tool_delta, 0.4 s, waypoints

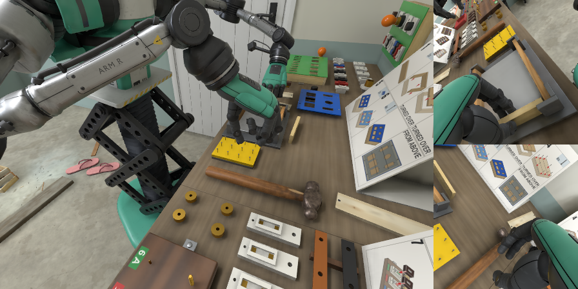R 62 242 325, 0 100 0, 100 0 0, 24, tips 15 27 125, 24 67 126, 6 66 125, -10 40 66, -21 39 60. L 166 348 663, -4 100 -5, 33 6 94, 5, tips 14 -35 124, 24 -54 126, 6 -56 125, -10 -43 56, -22 -42 51. Base. Camera 1185, -1 62 78, 100 2 0

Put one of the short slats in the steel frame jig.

R500500500500500500501t500500500i500500500r500500500l501500500 L500500500500500500512t500507499i500491499m500492499r500501501l500501501 B500500500
